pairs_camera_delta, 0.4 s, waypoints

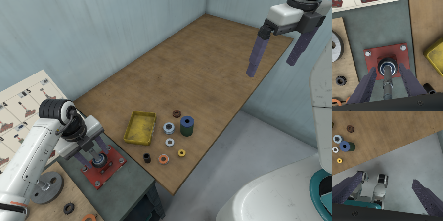R 308 -130 521, 6 62 78, 95 -28 16, 128. L -243 164 626, 5 62 78, 67 -60 44, 58. Base. Camera 658, -6 -62 -78

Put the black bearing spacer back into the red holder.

R: position x=+0 y=+0 z=+0 | L: position x=-3 y=-86 z=-105 rotation rx=-0.1 ry=+0.1 rz=+0.0 | base forward=+0 left=+0 turn_left=+0.0
